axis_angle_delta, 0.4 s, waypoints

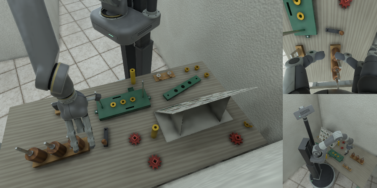R 511 268 194, 2 3 -100, 57 82 4, 28, tips 0 -27 158, 30 123 159, 0 25 161, -30 125 157. Base. Camera 540 627 781, -42 -38 -83, -67 74 0

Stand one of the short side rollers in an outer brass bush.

position: 9.2 -0.3 0.6; rotation: 0.22 -0.10 0.97 4.2; thumb: 0.0 0.0 0.0; index: 0.0 0.3 -0.2; middle: 0.0 0.0 0.0; ring: 0.0 0.0 0.0
base: 0.0 0.0 0.0
